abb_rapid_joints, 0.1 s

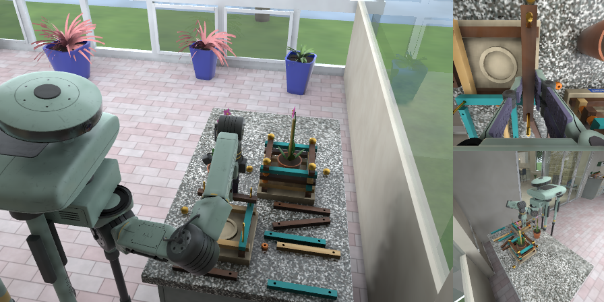R joints 35 111 -60 114 -57 107 -89, 544 174 117, 0 0 -100, 2 100 0, 19. Torso joints 610. Base. Camera 688 -748 967, -14 80 -59, 99 17 0
MoveAbsJ [35.2,111.4,-59.5,113.9,-56.7,106.6,-89.0], vmax, fine, tool0;
g_MoveTo 18.9;
Set_torso [609.8];
Set_base [0.0,0.0,0.0];

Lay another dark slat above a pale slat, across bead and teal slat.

MoveAbsJ [35.8,110.3,-61.0,116.1,-58.0,104.8,-88.7], vmax, fine, tool0;
g_MoveTo 0.3;
Set_base [0.0,0.2,0.0];
